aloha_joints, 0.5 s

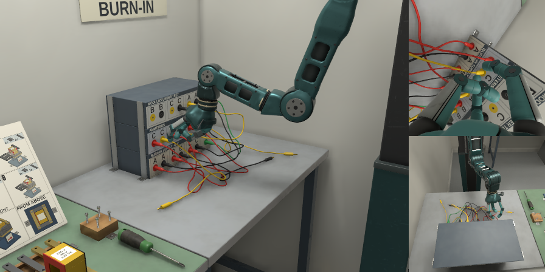R joints -16 10 101 4 -106 9, 527 131 993, 69 16 -71, 71 4 70, 30, tips 0 30 106, 17 10 153, -17 10 152. Torso joints 836. Base. Camera -256 1079 1441, 55 -77 -34, -82 -58 -1
[-0.279, 0.183, 1.770, 0.075, -1.858, 0.164, 0.20, 0.000, 0.030, 0.106, 0.017, 0.010, 0.153, -0.017, 0.010, 0.152, 0.836, 0.000, 0.000, 0.000]

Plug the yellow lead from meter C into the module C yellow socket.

[-0.351, 0.110, 1.822, 0.065, -1.820, -0.129, 0.20, 0.000, 0.030, 0.106, 0.017, 0.010, 0.153, -0.018, 0.009, 0.152, 0.836, 0.000, 0.000, 0.000]
